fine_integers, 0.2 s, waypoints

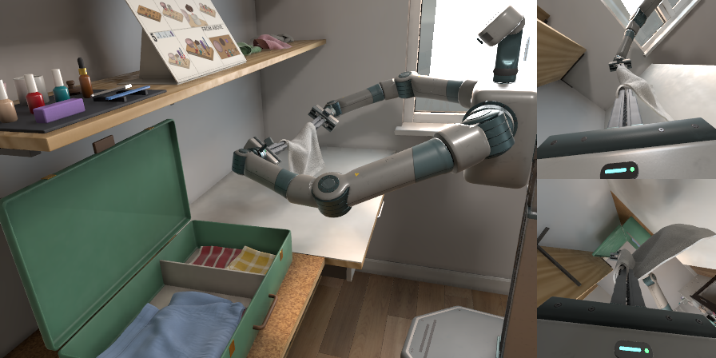R 741 -109 266, 2 99 -10, -81 -4 -58, 3. L 746 131 265, -2 -99 -10, -81 7 -59, 3. Base. Camera 38 1424 738, 48 -79 -38, -87 -49 -7
74125,-10937,26558,-15229,8015,6938,292,74640,13112,26496,8778,-17580,15704,346,0,0,0

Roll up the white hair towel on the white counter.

75195,-10920,25942,-14677,9492,8111,207,75699,13045,25783,10120,-16469,14580,140,-10,-5,0
